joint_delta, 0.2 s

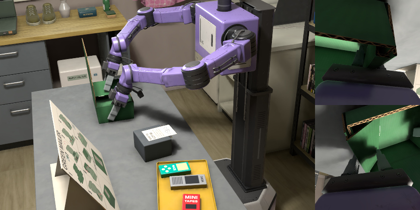R joints 82 40 89 97 -93 -73 86, 595 -100 66, 42 20 -89, 1 97 23, 50. L joints 83 34 81 92 -102 -75 88, 614 112 27, 49 -2 -87, 3 100 0, 24. Torso joints 724. Base. Camera 808 1725 923, -21 -86 -47, -96 27 -5

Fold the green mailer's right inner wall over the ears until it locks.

R494483499484489485505497 L487497493491468522503499 B500500500
